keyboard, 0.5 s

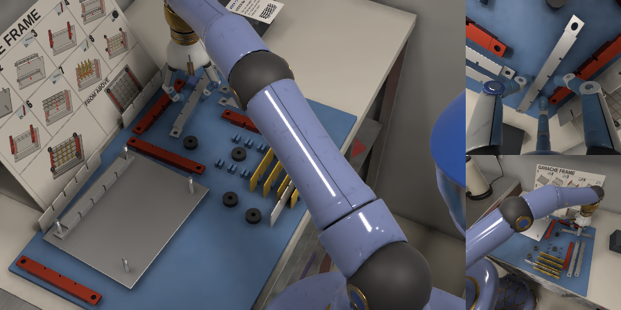R -103 1066 1042, 0 100 0, -93 0 37, 41, tips 0 -29 147, 24 14 146, -25 14 146. Base. Camera 1912, -1 78 63, 100 2 0

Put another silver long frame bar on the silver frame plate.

> f16 x7 thumb 0 5 0 index -5 -3 0 middle 3 -3 0
